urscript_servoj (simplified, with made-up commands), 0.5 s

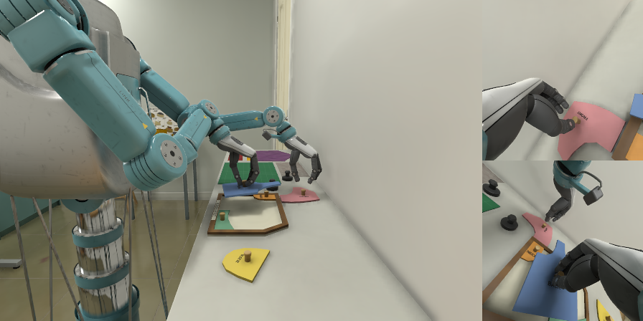R joints 35 -1 -65 99 -13 -107 75, 412 16 81, 3 -5 -100, 95 -30 5, 7, tips 14 35 125, 21 56 126, 4 57 125. L joints 46 0 -26 60 -158 62 173, 613 70 63, 0 0 -100, -88 48 0, 24, tips 15 -27 124, 22 -67 126, 4 -66 125. Torso joints 391. Base. Camera 308 -752 319, 12 97 -22, 99 -13 -1
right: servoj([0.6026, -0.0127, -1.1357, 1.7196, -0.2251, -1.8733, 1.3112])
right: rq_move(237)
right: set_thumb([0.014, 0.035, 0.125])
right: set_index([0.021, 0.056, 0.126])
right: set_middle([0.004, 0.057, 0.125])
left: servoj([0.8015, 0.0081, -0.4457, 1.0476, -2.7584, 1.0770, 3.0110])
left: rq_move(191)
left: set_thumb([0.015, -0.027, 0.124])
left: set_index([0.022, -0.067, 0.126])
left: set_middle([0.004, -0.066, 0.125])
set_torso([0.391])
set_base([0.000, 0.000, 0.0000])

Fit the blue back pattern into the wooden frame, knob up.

right: servoj([0.6590, -0.0710, -1.2675, 1.5318, -0.1636, -1.8553, 1.5538])
right: rq_move(255)
right: set_thumb([0.015, 0.040, 0.124])
right: set_index([0.021, 0.053, 0.125])
left: servoj([0.8007, 0.0081, -0.4455, 1.0456, -2.7577, 1.0746, 3.0100])
left: rq_move(190)
set_torso([0.392])
set_base([0.000, 0.000, 0.0002])
